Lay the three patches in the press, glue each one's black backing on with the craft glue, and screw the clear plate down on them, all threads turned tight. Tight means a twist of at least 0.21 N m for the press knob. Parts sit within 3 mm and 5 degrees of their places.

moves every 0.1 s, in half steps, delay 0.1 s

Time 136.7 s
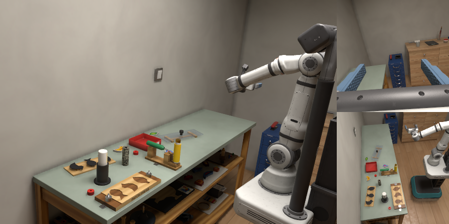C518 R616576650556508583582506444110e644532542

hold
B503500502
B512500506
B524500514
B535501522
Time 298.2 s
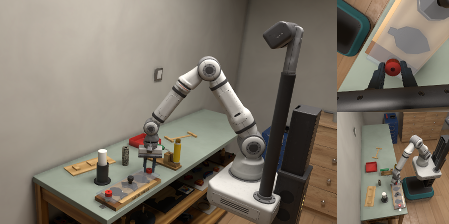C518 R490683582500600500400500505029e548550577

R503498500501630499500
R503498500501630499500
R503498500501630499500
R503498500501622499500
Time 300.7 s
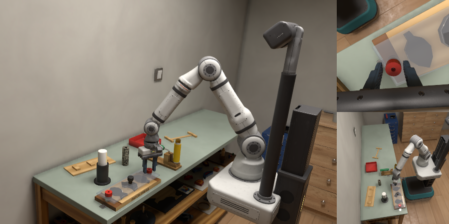C518 R490683581500600500421500439040e548550577

R500498500500372500500
R500500500499372501500
R500500500499372501500
R500500500500380500483
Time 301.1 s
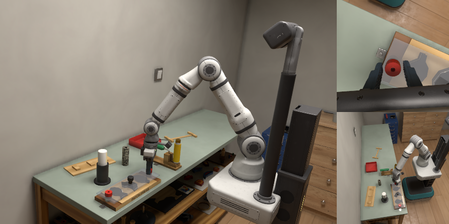C518 R490683582500600500497500400040e548550577

R500500500500414500500
R500500500500452500500
R500500500500482500500
hold
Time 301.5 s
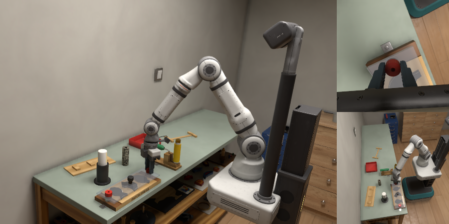C518 R490683582500600500555500417028e548550577

hold
R501500499500550500495
R501500499500600500500
R500500500500628500500
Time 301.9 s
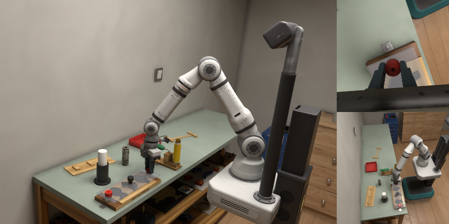C518 R490683582500600500549500413027e548550577

R500500500501628499500
R500500500501628499500
R500500500501630499500
R501500501503630500500
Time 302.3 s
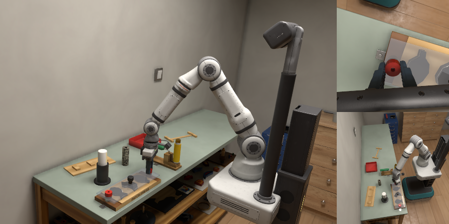C518 R490683581500600500464500407027e548551577

R501500501503630500500
R501500501501630499500
R501500501500630500500
R501500501500630500500
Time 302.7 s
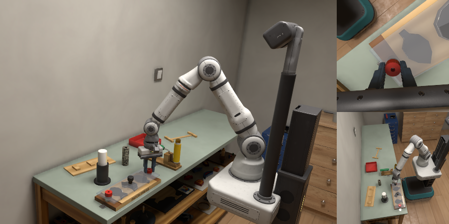C518 R490683581500600500404500470027e548550577

R501500501501622499500
R503498500501582499500
R503500500501536499500
hold
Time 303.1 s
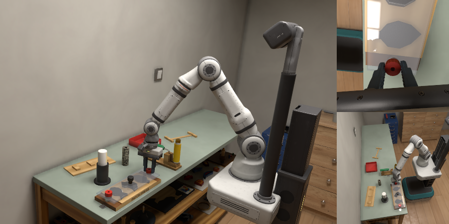C518 R490683582500600500411500545029e548550577

hold
R503500500500528500500
R503500500500558500500
R503500500500574500500
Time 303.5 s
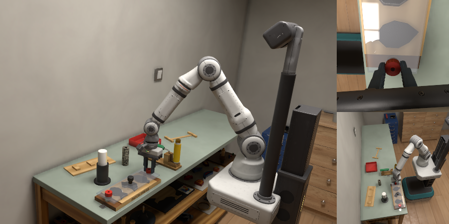C518 R490683582499600500415499553028e548550577

R501500499499572499500
R501500499499550499500
hold
hold
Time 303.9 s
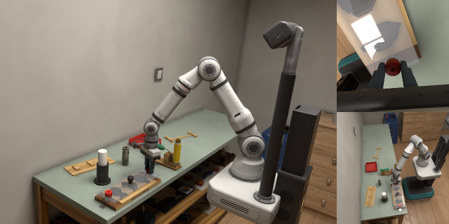C518 R490683582500600500446500584029e548550577

hold
R501500499501502499517
hold
hold
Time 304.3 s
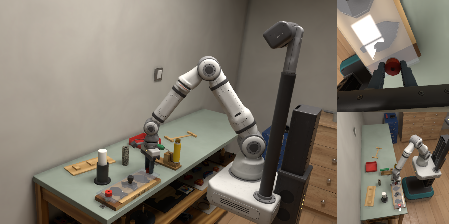C518 R490683581500600500448500585034e548550577

R499498501
hold
hold
R500494500500500500534
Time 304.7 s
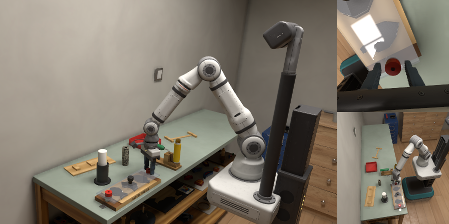C518 R490683582500600500448500585046e548551577

R500486500
R500470500
R501452499
R501432499
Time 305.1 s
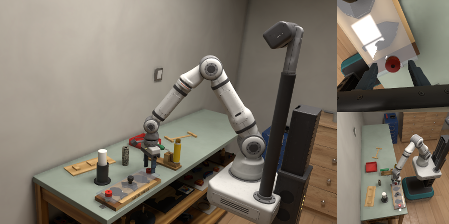C518 R490679582500600500448500585063e549549577

R503416500
R501414501
R500422500
R500440500
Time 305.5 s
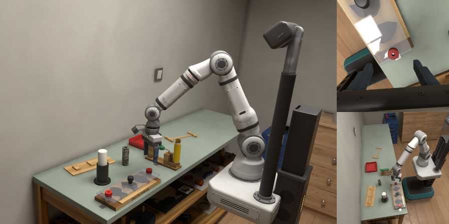C518 R491663582500600500448500585080e559543576

R500458500
R500476500
hold
hold
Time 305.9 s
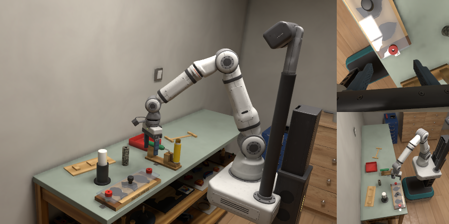C518 R490655582500600500448500585080e565541575

hold
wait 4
R500502500
hold
hold
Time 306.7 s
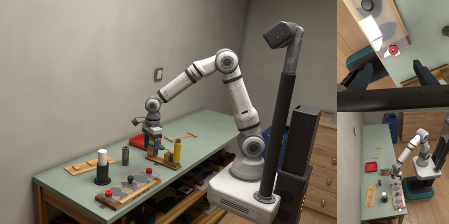C518 R490656581500600500448500585080e565541575

hold
hold
hold
hold
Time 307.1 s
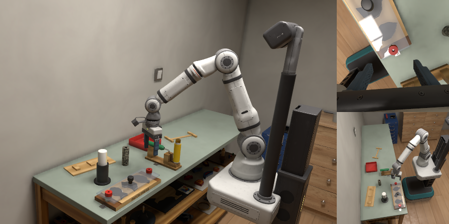C518 R490656581500600500448500585080e565541575

hold
hold
hold
hold
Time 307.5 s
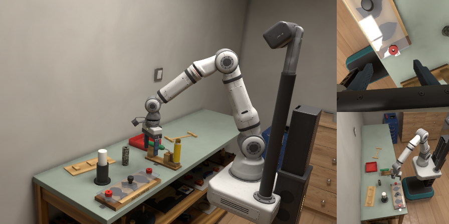C518 R490656581500600500448500585080e565541575

done
